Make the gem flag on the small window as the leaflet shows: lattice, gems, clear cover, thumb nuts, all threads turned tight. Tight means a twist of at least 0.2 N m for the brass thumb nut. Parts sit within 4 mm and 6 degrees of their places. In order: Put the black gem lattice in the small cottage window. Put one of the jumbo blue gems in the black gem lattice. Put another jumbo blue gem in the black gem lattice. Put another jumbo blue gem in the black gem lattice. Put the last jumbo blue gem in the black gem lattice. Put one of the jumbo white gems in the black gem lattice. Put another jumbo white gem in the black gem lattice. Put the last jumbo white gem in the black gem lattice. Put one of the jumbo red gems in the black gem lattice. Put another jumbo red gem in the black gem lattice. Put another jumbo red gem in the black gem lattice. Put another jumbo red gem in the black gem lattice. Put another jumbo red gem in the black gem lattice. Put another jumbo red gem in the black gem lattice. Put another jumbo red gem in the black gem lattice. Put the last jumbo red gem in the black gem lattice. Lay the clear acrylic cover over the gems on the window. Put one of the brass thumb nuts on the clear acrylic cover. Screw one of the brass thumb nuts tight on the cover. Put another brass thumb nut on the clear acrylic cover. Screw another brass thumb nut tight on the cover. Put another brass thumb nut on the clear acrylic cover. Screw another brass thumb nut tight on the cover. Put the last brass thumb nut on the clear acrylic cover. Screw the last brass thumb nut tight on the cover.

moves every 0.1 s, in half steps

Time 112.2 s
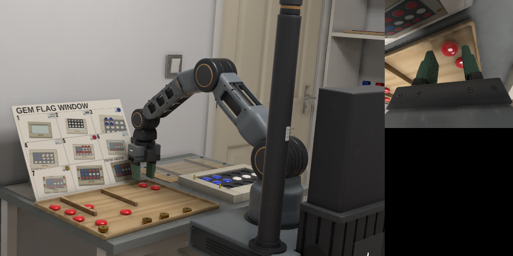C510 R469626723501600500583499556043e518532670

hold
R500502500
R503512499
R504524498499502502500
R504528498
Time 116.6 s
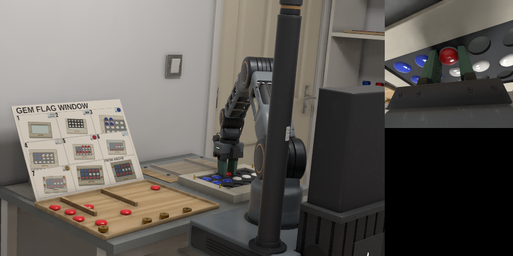C510 R541627755500600500584500555031e552530685

R500506500
hold
hold
hold
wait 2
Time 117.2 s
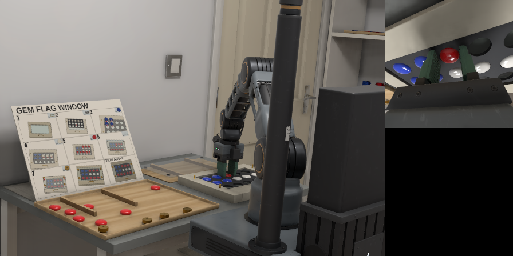C510 R541627755499600500584500555036e552530685

R498482499
R495464497500502500500
R475452483500516500500
R451450470500530500507
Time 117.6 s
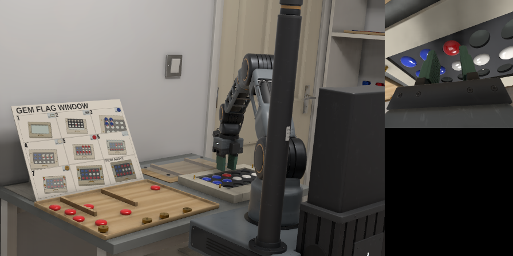C510 R539621754499600500586500551036e551527682

R422466451499546497500
R406488440498558499500
R397500434500562500500
R396500433500564500500
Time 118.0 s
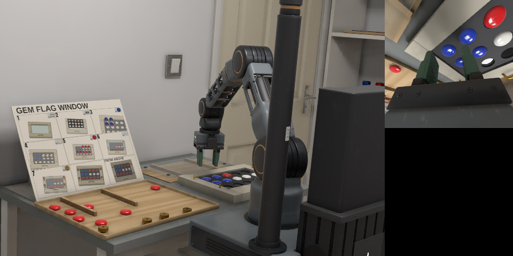C510 R519617742500600500599500514043e543521674

R394500432500566500500
R394502435500564500500
R399506435499560502500
R401512436499556502500
